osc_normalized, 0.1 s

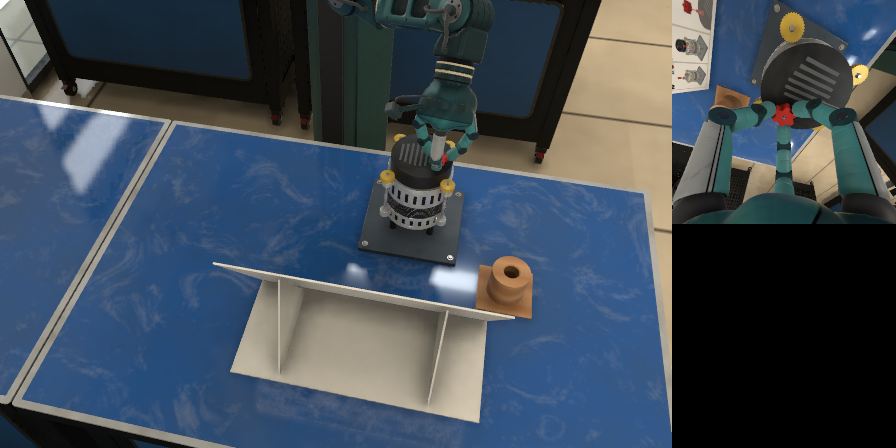R 55 556 212, -1 0 -100, -77 -64 1, 24, tips 0 -20 151, 18 10 151, -17 10 151. Base. Camera 614 1116 981, -33 -53 -78, -84 54 -1

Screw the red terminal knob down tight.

[0.000, 0.000, 0.000, 0.004, -0.004, -0.283, 0.87, 0.000, 0.000, 0.000, 0.000, 0.000, 0.000, 0.000, 0.000, 0.000, 0.000, 0.000, 0.000]
